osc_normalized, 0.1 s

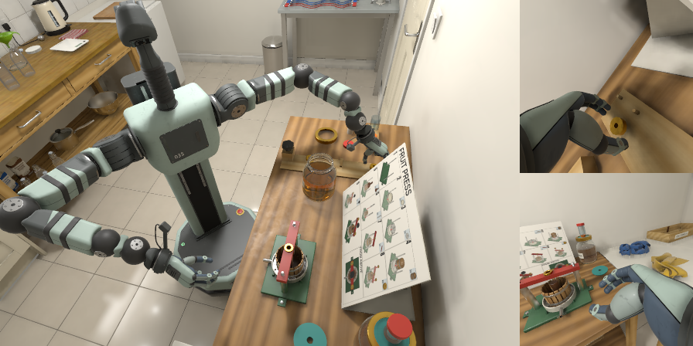R 520 -117 151, 5 82 -56, 100 -7 -1, 30, tips 12 18 104, 20 61 106, 5 61 105, -8 34 55. L 444 593 41, 0 -1 -100, -80 -60 1, 54, tips 13 -7 104, 20 -73 105, 6 -73 105, -8 -34 55. Base. Camera 920 -127 894, -61 29 -74, 53 84 -10

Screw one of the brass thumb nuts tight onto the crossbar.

[0.000, 0.000, 0.000, 0.000, 0.000, 0.000, 0.25, 0.000, 0.000, 0.000, 0.000, 0.000, 0.000, 0.000, 0.000, 0.000, 0.000, 0.000, 0.000, 0.001, 0.000, -0.022, 0.000, 0.000, 0.000, -0.08, 0.000, 0.000, 0.000, 0.000, 0.000, 0.000, 0.000, 0.000, 0.000, 0.000, 0.000, 0.000, 0.000, 0.000, 0.000]
